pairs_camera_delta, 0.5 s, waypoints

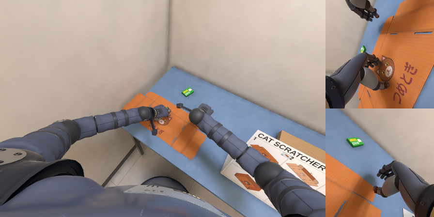R 219 43 802, 12 48 87, 57 -75 34, 32, tips 15 23 125, 21 70 126, 4 70 125, -12 71 122, -28 73 109. L -11 56 857, -10 28 95, -91 36 -20, 67, tips 18 -9 125, 21 -91 126, 4 -90 125, -12 -91 122, -27 -93 108. Base. Head 12 57. Camera 771, 0 -54 -84

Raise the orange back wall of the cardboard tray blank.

R: position x=-9 y=-19 z=+14 rotation rx=-10.6 ry=-14.7 rz=-7.8 grip=+1 thumb thumb_x=+0 thumb_y=-1 thumb_z=+0 index index_x=+0 index_y=+0 index_z=+0 middle middle_x=+0 middle_y=+0 middle_z=+0 ring ring_x=+0 ring_y=+0 ring_z=+0 little little_x=+0 little_y=+0 little_z=+0 | L: position x=-3 y=+11 z=+12 rotation rx=+0.2 ry=+1.2 rz=-0.7 grip=+4 thumb thumb_x=-1 thumb_y=+4 thumb_z=-1 index index_x=+0 index_y=+0 index_z=+0 middle middle_x=+0 middle_y=+0 middle_z=+0 ring ring_x=+0 ring_y=+1 ring_z=+0 little little_x=+0 little_y=+0 little_z=+0 | base forward=+0 left=+0 turn_left=+0.0
